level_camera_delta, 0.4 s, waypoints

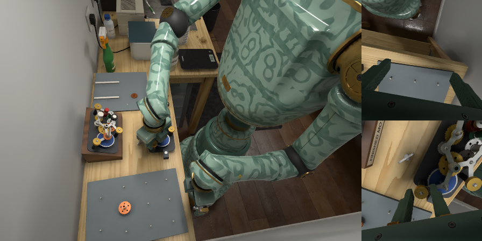R -19 656 322, 0 100 -1, 66 1 75, 31. L 120 639 149, 0 100 -1, 14 -1 -99, 110. Base. Camera 731, 10 84 54, 99 -12 0

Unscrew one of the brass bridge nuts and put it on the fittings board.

R500500500499613499500 L500500500 B500500500
